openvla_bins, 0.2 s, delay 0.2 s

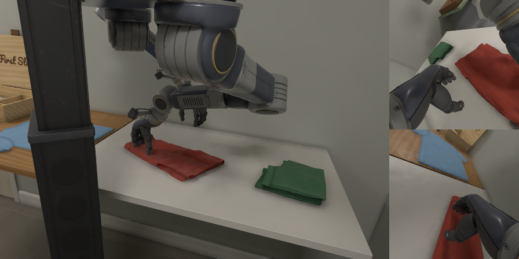R -187 64 934, -7 92 38, -68 -33 66, 60, tips 15 9 124, 21 84 126, 4 85 126, -12 85 122, -28 87 109. L -21 -35 1021, -7 93 37, -72 -30 62, 60, tips 15 -10 124, 21 -84 125, 4 -85 125, -12 -85 122, -28 -87 109. Base. Camera 462, 7 -93 -37

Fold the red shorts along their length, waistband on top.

129 137 131 128 128 128 161 128 128 128 128 128 128 128 128 128 128 128 128 128 128 128 128 128 128 128 128 128 159 128 128 128 128 128 128 128 128 128 128 128 128 128 128 128 128 128 128
